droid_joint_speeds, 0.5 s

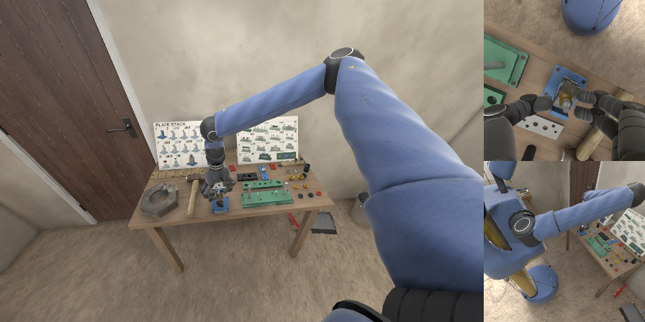R joints 107 24 -118 113 -64 7 72, 669 -42 880, -1 2 -100, -27 96 2, 34, tips 0 -30 158, 15 27 160, -15 27 160. Torso joints 671. Base. Head -14 38. Camera 141 -25 1499, 76 -19 -62, -24 -97 0

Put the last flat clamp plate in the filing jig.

[0.09, 0.01, 0.07, 0.02, -0.06, 0.11, 0.00, 0.78, 0.000, 0.000, 0.000, 0.000, 0.000, 0.000, 0.000, 0.000, 0.000, 0.002, 0.000, 0.000, 0.000, 0.00, 0.00]
